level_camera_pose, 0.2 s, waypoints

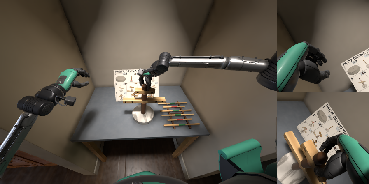R 45 359 454, 2 100 1, -51 0 86, 45, tips 15 17 125, 24 76 125, 6 77 126, -10 41 66, -21 39 60. L -266 271 401, 20 63 75, -3 77 -63, 20, tips 15 -30 125, 21 -64 125, 4 -64 125, -12 -65 122, -28 -67 109. Base. Head -15 40. Camera 674, 0 67 75, 100 -1 0
R511590363502600501449500586045t500500500i500500500m500500500r500500500l500500500 L434568350520563575497577437020t500500500i500500500m500500500r500500500l500500500 B500500500 E500500

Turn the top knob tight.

R511590364501600501420501560045m500499500r500500499 Lt500501500i500499500
